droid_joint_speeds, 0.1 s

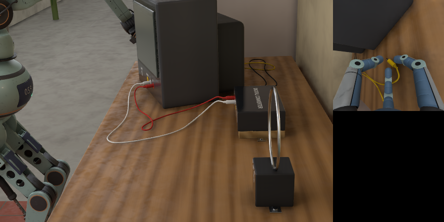R joints -42 61 76 -71 69 -39, 538 249 31, 53 -63 -56, -35 44 -83, 28, tips 0 -22 146, 19 11 146, -19 11 146. Torso joints 252. Base. Camera 765 -1733 569, -10 93 -35, 99 8 -6

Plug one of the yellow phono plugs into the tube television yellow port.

[0.01, 0.10, -0.06, -0.02, -0.02, 0.03, 0.80, 0.000, 0.000, 0.000, 0.000, 0.000, 0.000, 0.000, 0.000, 0.000, 0.000, 0.000, 0.000, 0.00]
